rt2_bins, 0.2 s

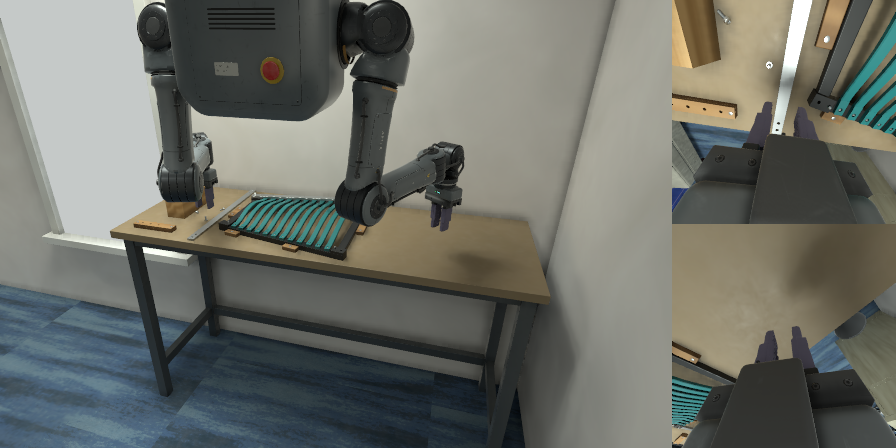R 301 -391 113, 0 0 -100, -61 -79 0, 23. L 305 394 88, 0 0 -100, 0 -100 0, 34. Base. Camera -865 -394 641, 87 24 -42, 27 -96 0

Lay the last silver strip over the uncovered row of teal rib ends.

0 128 128 128 128 128 128 191 135 128 125 128 128 128 163 128 128 128
